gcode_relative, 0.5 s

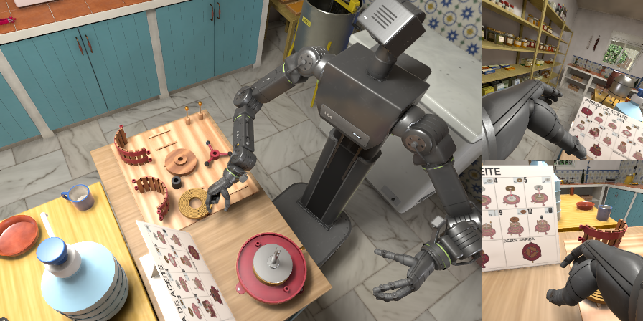R 555 -135 909, 38 52 -77, 78 -63 -4, 27, tips 13 11 104, 13 67 105, 6 36 62, -9 34 55, -18 33 50. L 486 345 1217, 49 -73 -49, -86 -49 -12, 81, tips 13 10 103, 18 -89 104, 3 -89 105, -11 -90 102, -24 -88 86. Base. Camera 913 269 1960, -44 -39 -81, -73 68 6

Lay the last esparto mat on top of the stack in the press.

T1 G91 G1 X8.2 Y-108.2 Z-12.5 A-0.3 B1.0 C-18.5 S27.7
